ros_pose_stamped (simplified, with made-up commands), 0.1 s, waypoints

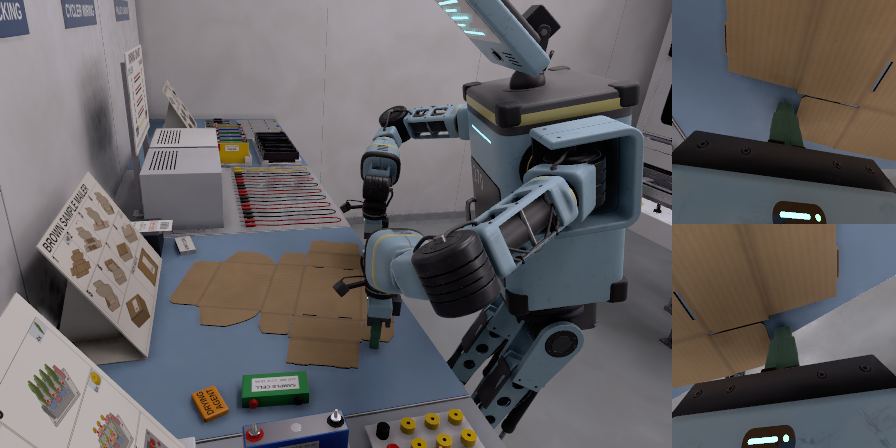R 331 -212 12, 0 -6 -100, -1 -100 6, 0. L 331 215 13, 1 6 -100, -2 -100 -6, 0. Base. Camera 414 1043 647, 2 -92 -40, -100 -4 5
right_pose: {position: {x: 0.3307, y: -0.2121, z: 0.0124}, orientation: {x: 0.999, y: -0.007, z: 0.002, w: 0.031}}
right_gripper: {position: 0.0000}
left_pose: {position: {x: 0.3311, y: 0.2154, z: 0.0125}, orientation: {x: -0.999, y: 0.012, z: -0.006, w: 0.030}}
left_gripper: {position: 0.0000}
base: {forward: 0.0000, left: 0.0000, turn_left: 0.000}

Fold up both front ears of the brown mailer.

right_pose: {position: {x: 0.3296, y: -0.1959, z: 0.0086}, orientation: {x: 1.000, y: -0.004, z: 0.002, w: 0.024}}
left_pose: {position: {x: 0.3309, y: 0.1995, z: 0.0076}, orientation: {x: -1.000, y: 0.010, z: -0.001, w: 0.021}}
base: {forward: 0.0001, left: 0.0002, turn_left: 0.000}
